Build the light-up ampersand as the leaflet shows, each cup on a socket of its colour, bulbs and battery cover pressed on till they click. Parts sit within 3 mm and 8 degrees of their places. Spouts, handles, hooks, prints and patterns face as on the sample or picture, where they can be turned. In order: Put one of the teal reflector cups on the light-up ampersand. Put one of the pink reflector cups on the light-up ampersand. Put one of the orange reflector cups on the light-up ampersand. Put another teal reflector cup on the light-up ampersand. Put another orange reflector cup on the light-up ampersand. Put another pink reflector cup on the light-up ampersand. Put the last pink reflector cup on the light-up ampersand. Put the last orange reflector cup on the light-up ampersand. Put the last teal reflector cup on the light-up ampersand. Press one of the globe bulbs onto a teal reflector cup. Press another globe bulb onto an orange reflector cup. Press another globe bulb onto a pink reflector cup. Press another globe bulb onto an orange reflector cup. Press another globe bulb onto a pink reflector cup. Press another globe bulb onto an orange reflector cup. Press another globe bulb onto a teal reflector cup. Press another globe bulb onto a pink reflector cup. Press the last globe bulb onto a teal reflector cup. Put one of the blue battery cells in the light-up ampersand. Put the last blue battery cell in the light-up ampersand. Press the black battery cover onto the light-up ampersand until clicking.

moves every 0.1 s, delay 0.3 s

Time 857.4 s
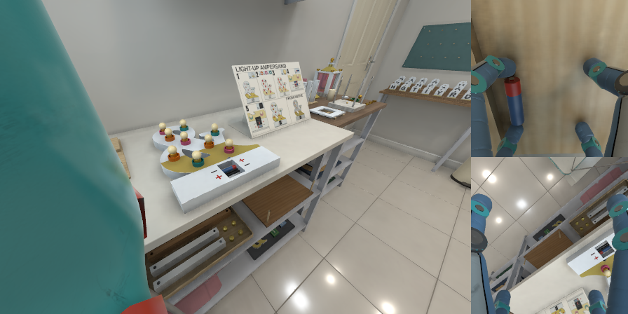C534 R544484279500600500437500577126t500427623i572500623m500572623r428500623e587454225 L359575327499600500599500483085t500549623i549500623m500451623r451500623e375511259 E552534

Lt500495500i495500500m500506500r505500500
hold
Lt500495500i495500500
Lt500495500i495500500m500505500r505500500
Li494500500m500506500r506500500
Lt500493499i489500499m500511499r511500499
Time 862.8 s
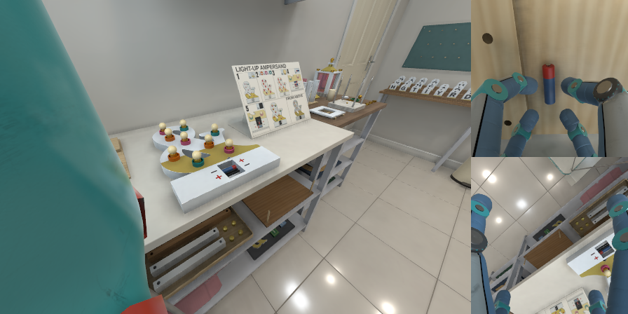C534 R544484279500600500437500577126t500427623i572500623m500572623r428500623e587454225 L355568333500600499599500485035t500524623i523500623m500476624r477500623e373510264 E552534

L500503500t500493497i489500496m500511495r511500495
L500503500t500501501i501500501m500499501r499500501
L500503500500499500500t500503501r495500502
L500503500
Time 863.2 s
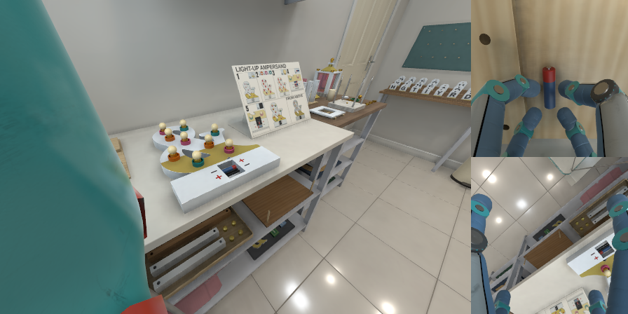C534 R544484279500600500437500577126t500427623i572500623m500572623r428500623e587454225 L355570333500600499599500487027t500520623i520500622m500480623r480500622e374511264 E552534

L500503500m500496501
L500503500500499500500
L500503500
L500503500
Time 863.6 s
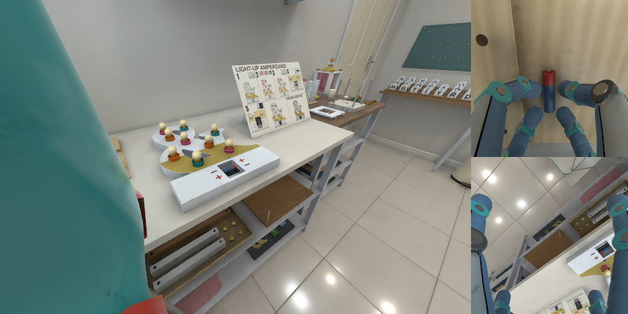C534 R544484279500600500437500577126t500427623i572500623m500572623r428500623e587454225 L355571333500600499599500488026t500521623i520500623m500481623r480500623e374512265 E552534

L499505500e504506500
L499507500
L500505500
hold
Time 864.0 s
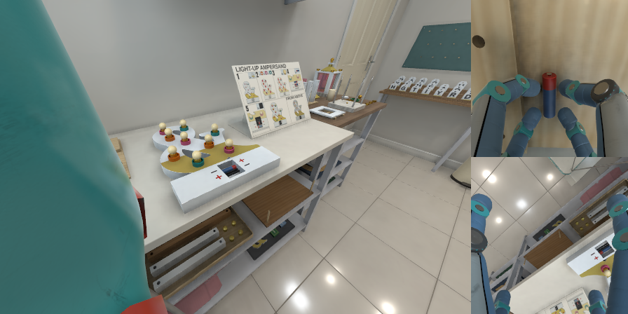C534 R544484279500600500437500577126t500427623i572500623m500572623r428500623e587454225 L355573333499600499599500489029t500521623i521500623m500479623r479500623e375512265 E552534

hold
hold
Lt500496500i495500500m500505500r505500500
hold
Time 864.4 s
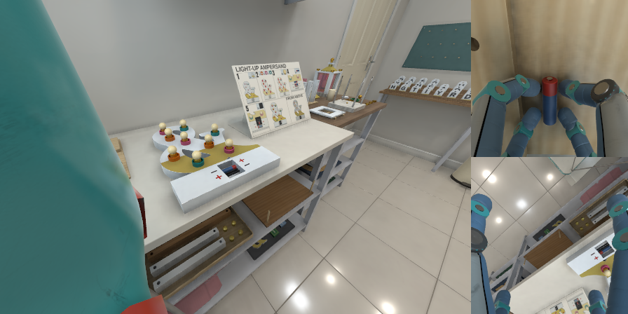C534 R544484279500600500437500577126t500427623i572500623m500572623r428500623e587454225 L355575333500600499599500489029t500521623i521500623m500479623r479500623e376514265 E552534

Lt500496500i495500500m500505500r505500500
Lt500496500i495500500m500505500r505500500
Lt500498499i495500498m500505498r505500498
Lt500494496i489500494m500511494r511500494
Lt500489494i483500490m500517490r517500490
Lm500516491r517500491
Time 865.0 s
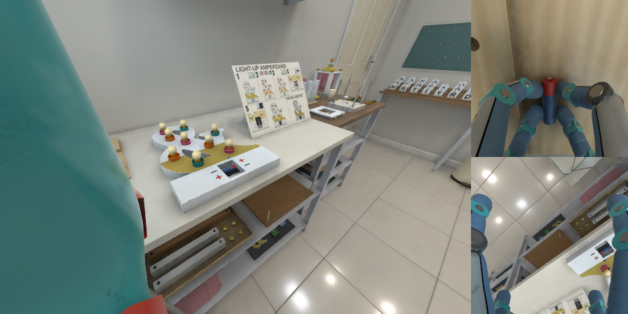C534 R544484279500600500437500577126t500427623i572500623m500572623r428500623e587454225 L355575333499600499599500489021t500517623i517500624m500483624r483500624e376514265 E552534

L500497500
L500493500
L500487500501498500500
L500483500500497500500
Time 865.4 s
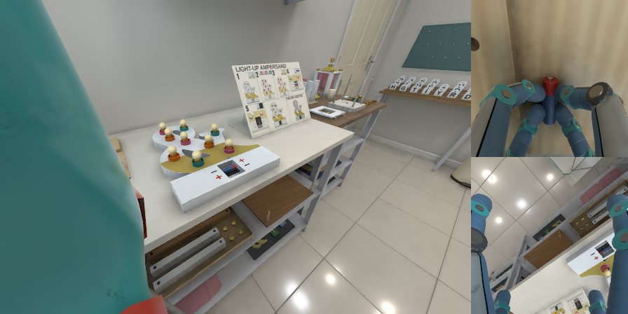C534 R544484279500600500437500577126t500427623i572500623m500572623r428500623e587454225 L355575333500600499599500489016t500515621i514500622m500485622r485500622e376514265 E552534

L503479501500493500500
L507475504500488500500
L513474509500484500500
L519477513500483500500e502504511
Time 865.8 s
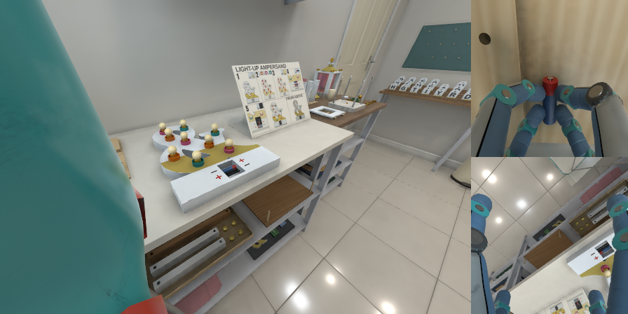C534 R544484279500600500437500577126t500427623i572500623m500572623r428500623e587454225 L355570333499600499600501492016t500515621i514500622m500485622r485500622e375512265 E552534

L524481516500483500500e505509515
L527486518500482500500
L529490518500482499500e504506518
L531494517500482499500e499498516
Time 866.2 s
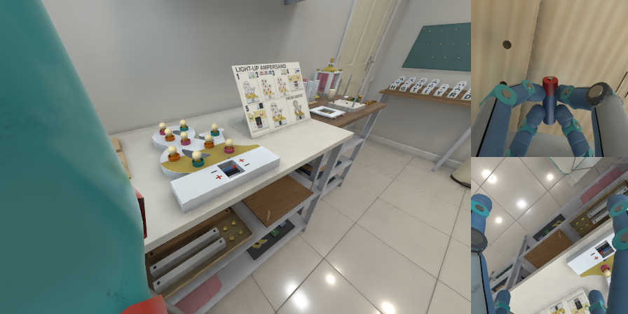C534 R544484279500600500437500577126t500427623i572500623m500572623r428500623e587454225 L362560338499600499599501515016t500515621i514500622m500485622r485500622e374512267 E552534

L532496517500482500500e497493516
L532498516500481500500e499496517
L533499515501481500500e500496517
L533500514501481499500e499493517
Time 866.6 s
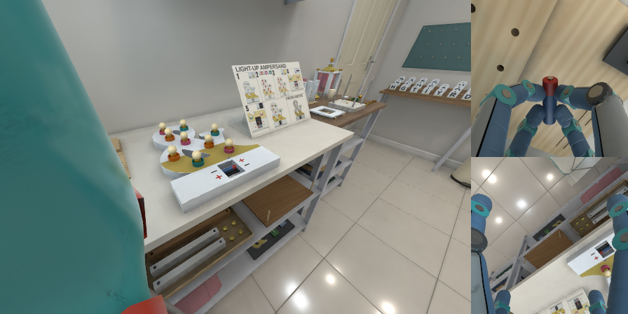C534 R544484279500600500437500577126t500427623i572500623m500572623r428500623e587454225 L375557346500600499591501541016t500515621i514500622m500485622r485500622e375513275 E552534

L533499513500481499500e501495519
L533499512500481499500e502497520
L534499511500481500500e504499520
L535498509500481500500e504497520
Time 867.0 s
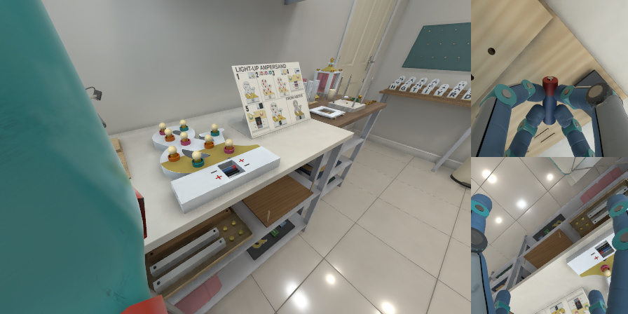C534 R544484279500600500437500577126t500427623i572500623m500572623r428500623e587454225 L389557353499600500577501564016t500515621i514500622m500485622r485500622e375511282 E552534

L535498508501480499500e505498520
L535499507501480499500e506497521
L534499506500480499500e507498521
L535499505500480499500e507496521
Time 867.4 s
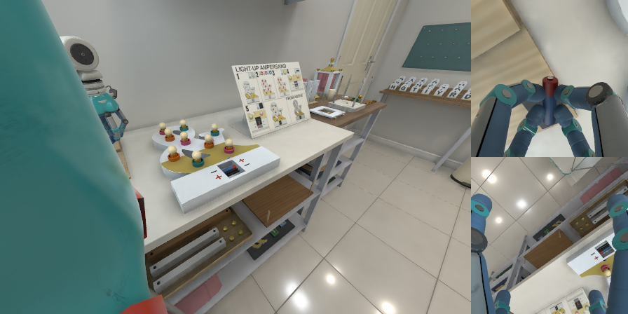C534 R544484279500600500437500577126t500427623i572500623m500572623r428500623e587454225 L404557358499600499556501583016t500515621i514500622m500485622r485500622e376510291 E552534

L536499503500480500500e509498521
L535498501500480500500e512502520
L535499500500480499500e512501520
L535499498500480499500e513503519
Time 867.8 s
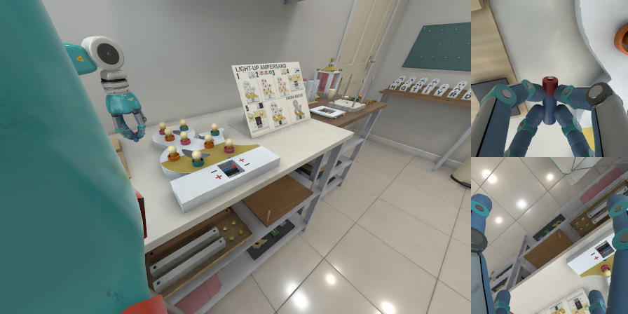C534 R544484279500600500437500577126t500427623i572500623m500572623r428500623e587454225 L419557361500600500529500596016t500515621i514500622m500485622r485500622e379508300 E552534

L535498497500480500500e514503519
L536498496500480500500e514500520
L535499495500480499500e514498520
L534499493500480499500e515499519
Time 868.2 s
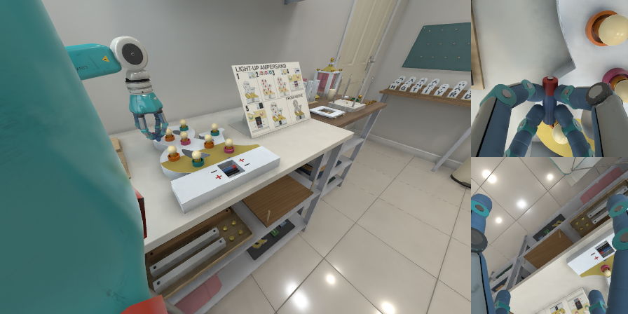C534 R544484279500600500437500577126t500427623i572500623m500572623r428500623e587454225 L435557361500600499500501600016t500515621i514500622m500485622r485500622e384509309 E552534

L534499492500481499500e516500518
L534499491500481499500e518499519
L534499489500480499500e519500518
L534499488500480500500e520501517
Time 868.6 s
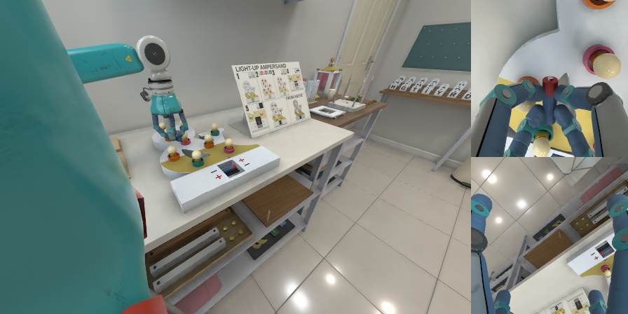C534 R544484279500600500437500577126t500427623i572500623m500572623r428500623e587454225 L450557359500600499471501596016t500515621i514500622m500485622r485500622e390508318 E552534

L533498487500481500500e522502517
L532498486500481499500e522503515
L532499485500481499500e523504514
L532499484500481499500e525503514
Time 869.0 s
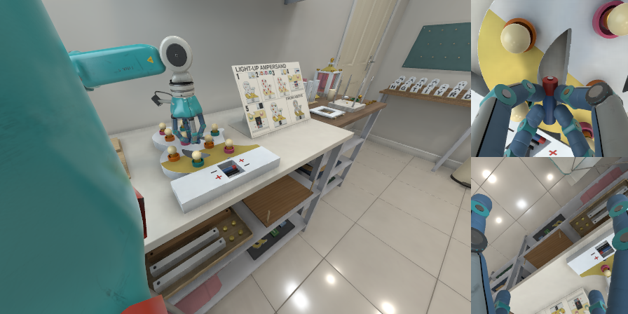C534 R544484279500600500437500577126t500427623i572500623m500572623r428500623e587454225 L465557354499600499445500584016t500515621i514500622m500485622r485500622e398509326 E552534

L531500484500481500500e527509510
L530500483500481500500e527509509
L529501482500482499500t500492496i486500493m499516491r516500491e527509507
L527501483500482499500e526513503
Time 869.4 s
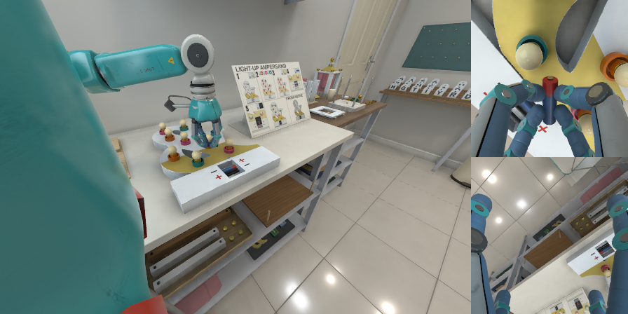C534 R544484279500600500437500577126t500427623i572500623m500572623r428500623e587454225 L480557348500600500424500565016t500515621i514500622m500485622r485500622e408510332 E552534

L524503484500482499500
L520504486500482499500
L515505489500483499500
L510506493500483500500
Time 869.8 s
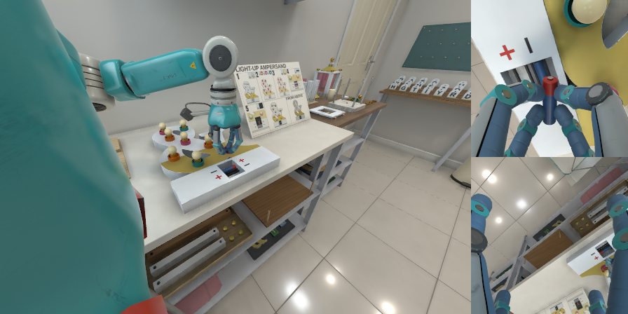C534 R544484279500600500437500577126t500427623i572500623m500572623r428500623e587454225 L492558341500600500410500543016t500515621i514500622m500485622r485500622e420515335 E552534

L505506496500487500500
hold
hold
L499498499500500500500
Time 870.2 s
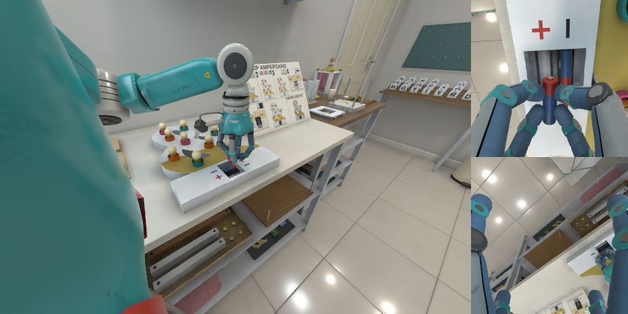C534 R544484279499600500437500577126t500427623i572500623m500572623r428500623e587454225 L498561337500600500402500519016t500515621i514500622m500485622r485500622e427521333 E552534

Lm499516491
Lm499516491
L500499500m499516491
L499500499m499516491
L496505495m499516491
L493511492m499516491
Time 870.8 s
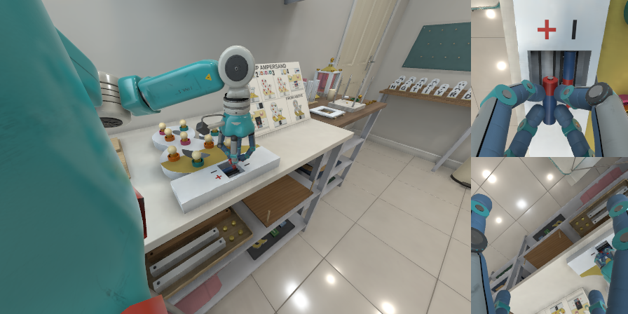C534 R544484279499600500437500577126t500427623i572500623m500572623r428500623e587454225 L498562336500600500401500516016t500515621i514500622m500485622r485500622e428522332 E552534

L494515493m499516491
L497515496500499500500m499516491
L498513498m499516491
L499509499m499516491
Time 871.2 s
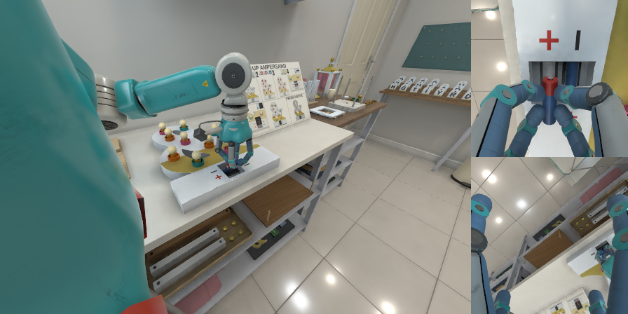C534 R544484279499600500437500577126t500427623i572500623m500572623r428500623e587454225 L497565334500600500401500516016t500515621i514500622m500485622r485500622e426523331 E552534

L499504499m499516491
Li486499493m499515492r516499491
Lm498515491
Lm498515492r516499491
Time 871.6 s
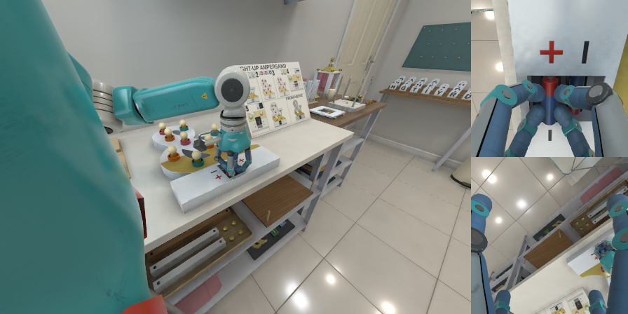C534 R544484279499600500437500577126t500427623i572500623m500572623r428500623e587454225 L496570334499600500401499516016t500515621i514500622m500486622r485500622e425525329 E552534

Lt500494497i490500495m499512494r513500493
Lt500498499i496500498m500504498r504500498
L500500500t500501500i501500500m500499500r499500500
Lt500502500i502500500m500498500r498500500
L500499500t500502500i502500500m500498500r498500500
L500494500
L500488501m500499500
L500490501i502500500m500498500r499500500
Lt500501501i503500501r498500501
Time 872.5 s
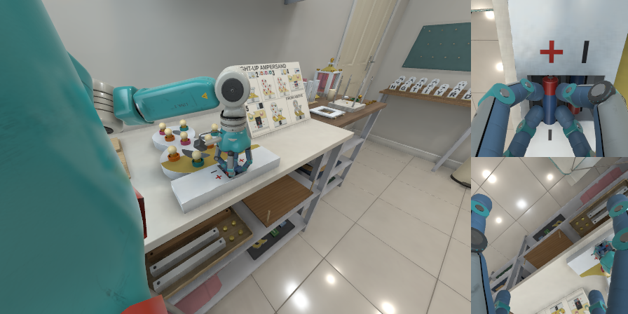C534 R544484279499600500437500577126t500427623i572500623m500572623r428500623e587454225 L496570334499600500401499516020t500517622i516500622m500483622r483500622e425525329 E552534

L500498500t500502501m500498501
Lm500498501r498500501
Lt500498501i497500500m500502501r503500500
Lt500491500i495500500m500509500r505500500
Lt500491500m500505500
